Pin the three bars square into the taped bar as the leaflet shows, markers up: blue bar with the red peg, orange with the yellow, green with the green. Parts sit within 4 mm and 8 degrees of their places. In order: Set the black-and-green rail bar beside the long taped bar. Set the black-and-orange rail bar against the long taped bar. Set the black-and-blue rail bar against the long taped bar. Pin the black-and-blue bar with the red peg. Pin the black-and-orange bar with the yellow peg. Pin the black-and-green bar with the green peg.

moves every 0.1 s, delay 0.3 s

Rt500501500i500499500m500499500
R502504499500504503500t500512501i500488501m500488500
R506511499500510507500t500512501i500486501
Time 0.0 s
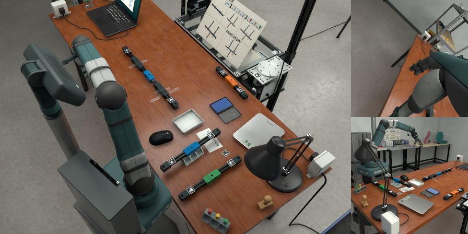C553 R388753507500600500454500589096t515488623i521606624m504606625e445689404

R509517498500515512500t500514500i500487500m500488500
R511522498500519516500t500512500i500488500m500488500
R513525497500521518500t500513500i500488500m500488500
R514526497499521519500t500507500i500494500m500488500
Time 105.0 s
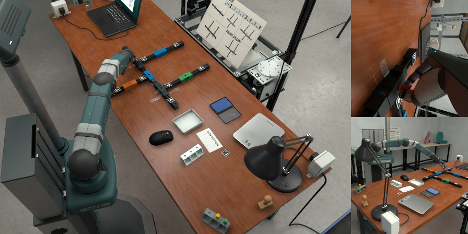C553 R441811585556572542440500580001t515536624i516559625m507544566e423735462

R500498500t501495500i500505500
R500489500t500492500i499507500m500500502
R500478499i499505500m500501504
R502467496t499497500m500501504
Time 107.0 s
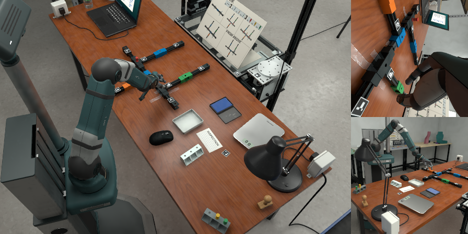C553 R485796518566572521470499595013t515527624i515567626m506543574e438688431

R533501437499512500500
R532501437499513500500
R531501436500513500500
R530501436500514500500
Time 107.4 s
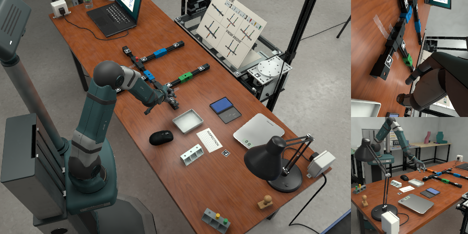C553 R498797492569572510486499599013t515527624i515567626m506543574e442682421

R529501435499514500500
R528501434499515499500
R528501434499515499500
R526501434499516500500
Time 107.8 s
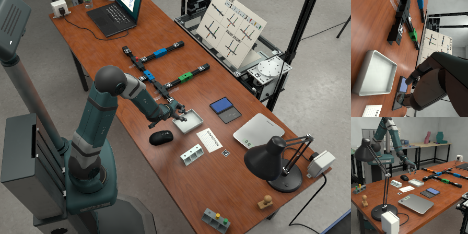C553 R508797469569572499502499600013t515527624i515567626m506543574e445678411

R525501433499516500500
R524501432500517500500
R524501431500517499500
R522501431499517499500
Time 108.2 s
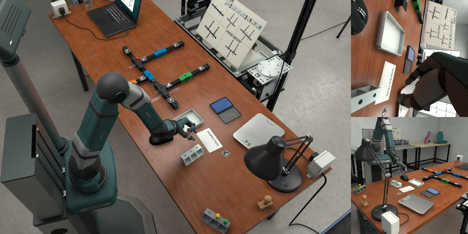C553 R519797438567572482526500596013t515527624i515567626m506543574e449676401

R521501431499517500500
R520501430499517500500
R519501430499517500500
R518500429500517500500
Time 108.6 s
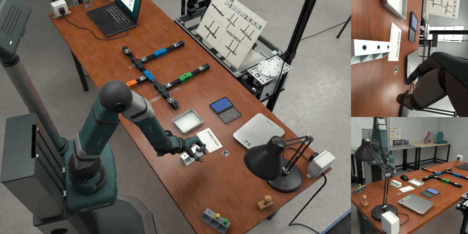C553 R527798410561572467549500587013t515527624i515567626m506543574e452675392

R517500429500517500500
R515501429499517500500
R514502431499516499500
R511501441499513499500
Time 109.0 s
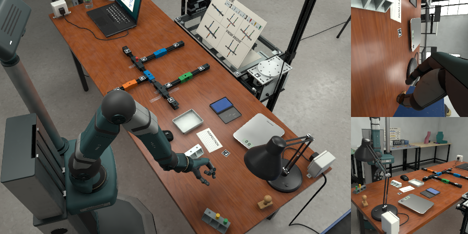C553 R533798382550572453568500573013t515527624i515567626m506543574e455676383

R508500454499510500500
R504500473500506500500
R502500488
hold
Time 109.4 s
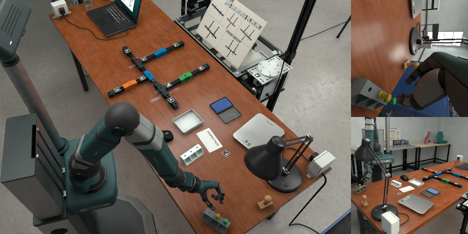C553 R538799359541572444581500559013t515527624i515567626m506543574e458678373

hold
hold
hold
R501500499
hold
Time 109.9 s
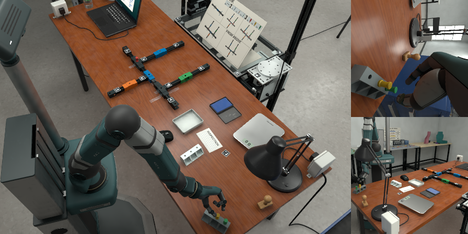C553 R538799352538572442584500555013t515527624i515567626m506543574e459678371

hold
hold
R501512500
R501524500
R501528500
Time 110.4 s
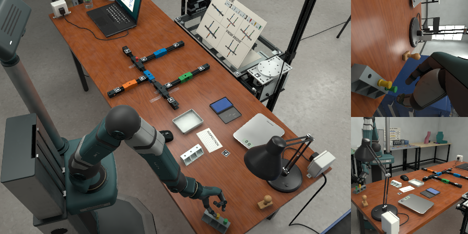C553 R539799352538572442584500554013t515527624i515567626m506543574e459678371

R500522500t500505500i500494500
R499514500
R500508500t500505500i501494500
Rt500504500i501494500
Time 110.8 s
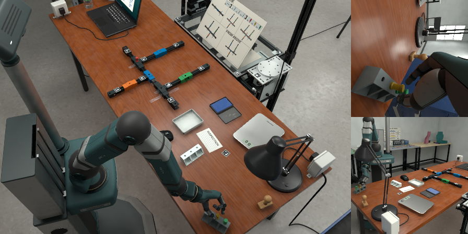C553 R539808352538572442584500554013t515527624i515567626m506543574e466683369

Rt500504500i501494500
Rt500504500i501494500
Rt500501500i500497500
R499499500t500505498i500494497m500500499
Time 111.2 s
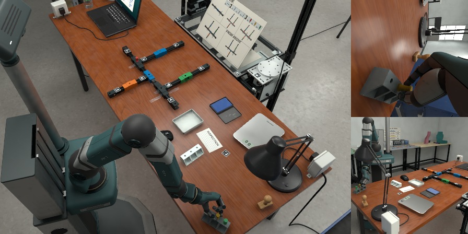C553 R539811352538572442584500554003t515533624i516559626m506544574e469686369

R499490500t501510497i502490496m500500497
R500480500t501513496i502488495
R500473500t501512496i502489496m500500497
R500471502m500500497
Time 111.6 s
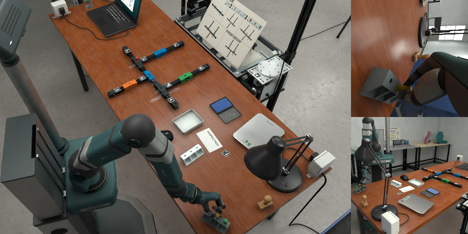C553 R539810352538572442584500554001t515534624i516556626m506544574e469686369

R498471514500497500500m500500497
R495473530500493500500i502488496m500500497
R491483546500489500500
R489495557500486500500m500500497
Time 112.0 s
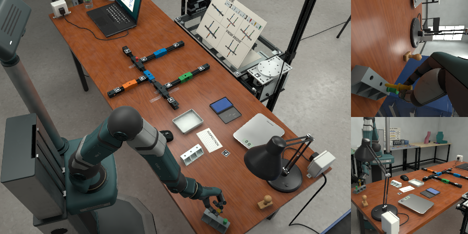C553 R539799353539572442583499555000t516535624i516556625m506544570e460679371

R488502563500485500500
R487502565500484500500m500500497
R485502565500484500500
R484502566501484501500
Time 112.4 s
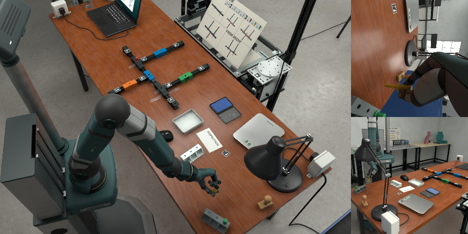C553 R536793370546572448575500566000t515535624i517556626m506544567e452674377

R484502566501484501500m500501498
R483502566501484500500
R481502566501484500500
R480502566501484500500
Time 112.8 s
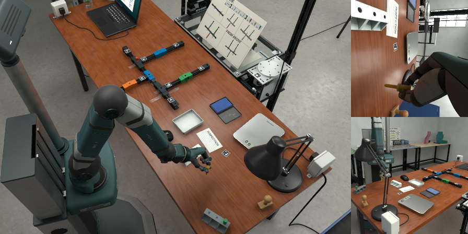C553 R531793396557572459558500581000t515535624i517556626m507544564e449673385

R479502565500484500500
R479502565500484500500
R477502565501484500500
R476502564501485500500
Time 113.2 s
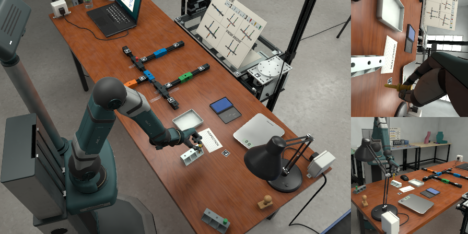C553 R523794427565572475535500594000t515535624i517556626m507545563e448674394

R475502564501485500500
R474502564501485500500
R473502563500486501500
R472502562500487501500
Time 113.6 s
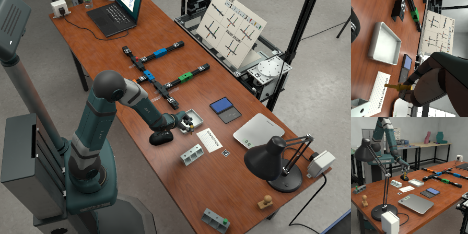C553 R515795453569572490514500599000t515535624i517556626m507545563e446675403

R470502562501487500500
R469502562501487500500
R468502561501488500500
R467502560501488500500
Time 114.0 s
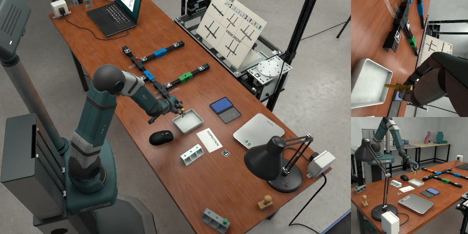C553 R504795479569572504494501600000t515535624i517556626m507545563e444678412

R467502559500489500500
R466501559500489501500
R465501558501490501500
R464502557501490500500
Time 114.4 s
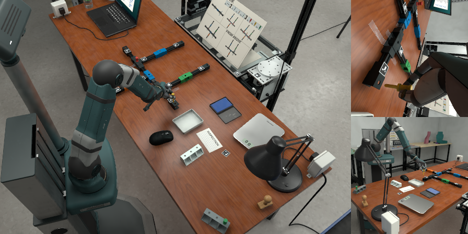C553 R492796504568572516477500597000t515535624i517556626m507545563e441683423

R463502557501490500500
R461502556501491500500
R461502555500491500500
R462502552500492500500
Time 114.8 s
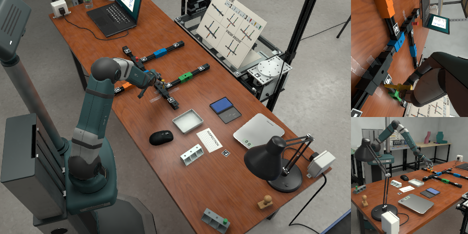C553 R479796528565572525463501593000t515535624i517556626m507545563e437689433

R467502543501493500500
R475501531501495500500
R485500517
hold
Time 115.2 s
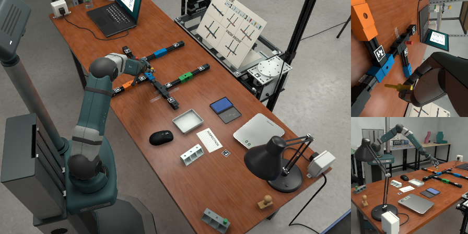C553 R464797551561572533452501588000t515535624i517556626m507545563e432698443

hold
Rt502511497
hold
hold
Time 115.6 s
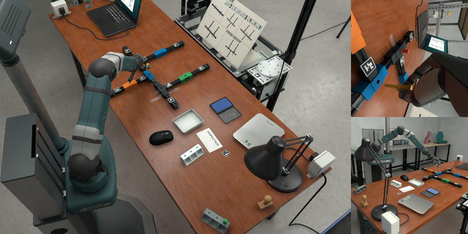C553 R459797557560572535449500586000t515535624i517556626m507545563e429703447

R500508503
R500516506
R500516505500500500500
R500512501
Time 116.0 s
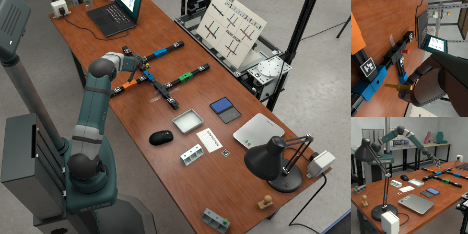C553 R459797557560572535449500586000t516535624i517556626m507545563e429703447

R500508500
R500508500
hold
hold
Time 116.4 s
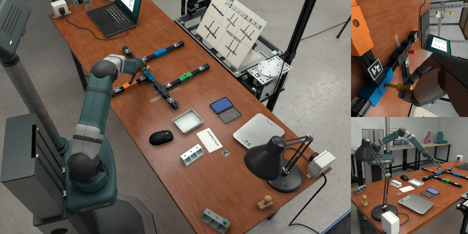C553 R459804559560572535449500586000t516535624i517556626m507545563e430707450

hold
R499500500
hold
R499500500
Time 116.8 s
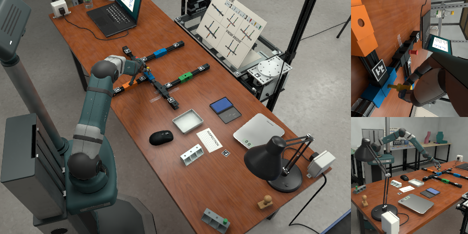C553 R459805559560572535449500586000t516535624i517556626m507545563e430708451

hold
hold
R500506500
R500512500
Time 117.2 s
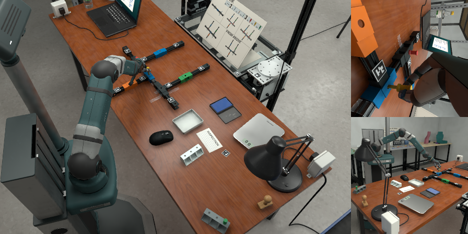C553 R459805559560572535449500586000t516535624i517556626m507545563e430708451

R500514500
R499513499
R499507500
hold
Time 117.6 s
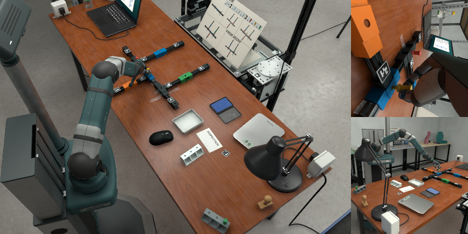C553 R459809559560572535449500586000t515535624i517555626m507545563e430710451

Rt504513496i501490496
R499502500
Rt503510497i501493497
Rt501503499i501498499
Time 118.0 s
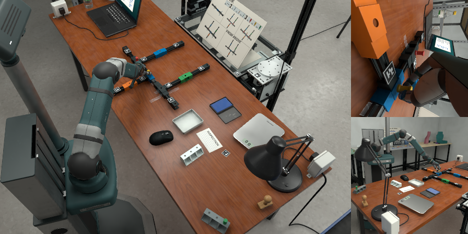C553 R459811559560572535449500586001t515534625i517554625m507545563e430712452

R500501500t500499500i500501500
Rt500497500i500503500
R500499500t500496500i499505500
R499490500t501492499i499512500m500499505
R500479500t501495500i499510501m500499504
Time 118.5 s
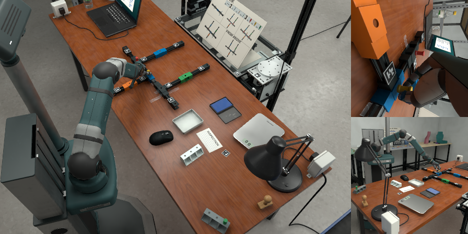C553 R459811559560572535449500586003t514532625i517555625m507545563e430712452

R501469497t500499500i499506500m500499507
R505466492500501500500t500501500
R516474476500503500500m500501504
R527487459500506500500m500501503
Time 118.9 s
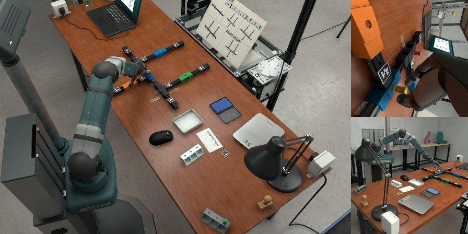C553 R458808559560572535449500586012t515526624i516563625m507544565e430709451

R533495449500507500500
R534499445500508500500m500500502
R535501444499509500500
R535502443499509500500m499500502
